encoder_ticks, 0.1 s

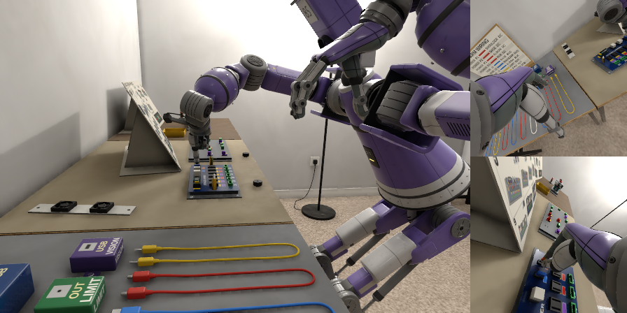R joints 142 2 -122 67 -82 108 -28, 576 -95 51, 0 -12 -99, -11 -99 12, 0, tips 16 36 125, 17 51 125, 7 45 63, -11 43 55. L joints 148 97 -61 127 100 -100 31, 348 368 259, 0 0 -100, -100 0 0, 96, tips 15 12 123, 21 -106 124, 4 -106 125, -13 -107 122. Torso joints 280. Base. Camera 567 865 317, -11 -96 -26, -99 11 1
3659,2068,661,2807,1115,3281,1729,0,16,36,125,17,51,125,7,45,63,-11,43,55,3732,3152,1350,3495,3188,906,2405,96,15,12,123,21,-106,124,4,-106,125,-13,-107,122,280,0,0,2048

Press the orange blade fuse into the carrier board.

3658,2072,660,2815,1114,3279,1733,0,17,49,120,17,47,123,7,44,63,-10,43,56,3732,3152,1350,3495,3188,906,2405,96,15,12,123,21,-106,124,4,-106,125,-13,-107,122,280,0,0,2048
